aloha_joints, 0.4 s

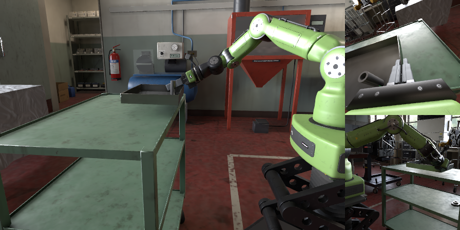R joints 57 62 9 74 -44 0 148, 562 -346 786, 90 5 -42, 0 -99 -13, 7. Torso joints 21. Camera 393 705 936, 14 -96 -25, -99 -15 -1
[0.987, 1.074, 0.148, 1.299, -0.760, -0.005, 2.588, 0.08, 0.021]

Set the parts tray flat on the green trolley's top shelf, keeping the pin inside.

[0.868, 1.189, 0.204, 1.126, -0.613, -0.021, 2.675, 0.00, 0.021]
